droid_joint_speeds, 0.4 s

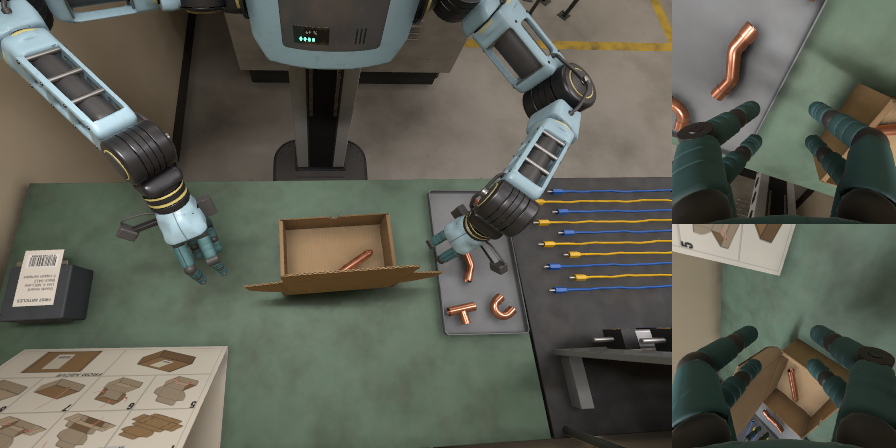R joints 120 66 -122 116 -97 52 31, 536 -231 197, 51 21 -84, -78 -32 -55, 46, tips 19 -31 131, 19 32 131, -19 31 131, -19 -31 131. L joints 64 49 -61 97 -105 100 -22, 498 245 118, 0 -1 -100, 44 -90 1, 43, tips 19 30 131, 19 -29 131, -19 -30 131, -19 30 131. Torso joints 719. Base. Camera 667 -48 795, -31 7 -95, 4 100 6

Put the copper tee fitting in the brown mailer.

[0.00, 0.00, 0.00, 0.00, 0.00, 0.00, 0.00, 0.58, 0.000, 0.000, 0.000, 0.000, 0.000, 0.000, 0.000, 0.000, 0.000, 0.000, 0.000, 0.000, 0.14, -0.35, 0.04, -0.85, -0.19, -0.03, 0.96, 0.61, 0.000, 0.000, 0.000, 0.000, 0.000, 0.000, 0.000, 0.000, 0.000, 0.000, 0.000, 0.000, 0.000, 0.000, 0.000, 0.000]
